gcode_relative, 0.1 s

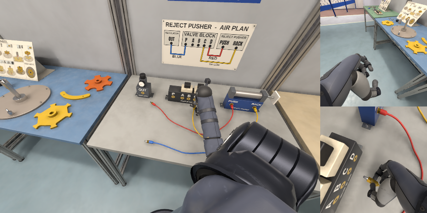R 395 -596 37, 66 0 -75, -65 -50 -57, 2, tips 19 34 106, 18 57 108, 7 45 62, -10 43 56, -22 42 51. L 438 384 238, 28 -52 -81, -82 -57 8, 14, tips 17 -26 107, 17 -68 108, 7 -43 74, -10 -40 66, -21 -39 60. Base. Head -42 45. Camera 111 -54 635, 52 -47 -71, -67 -74 0

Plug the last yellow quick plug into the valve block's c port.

T1 G91 G1 X-0.1 Y-0.2 Z-0.9 A0.0 B0.0 C0.0 S0.0
T1 M100 (thumb) 1.0 -3.0 1.0
T1 M100 (index) 0.0 2.0 1.0
T2 G91 G1 X0.0 Y0.0 Z0.0 A0.0 B0.0 C0.0 S14.5
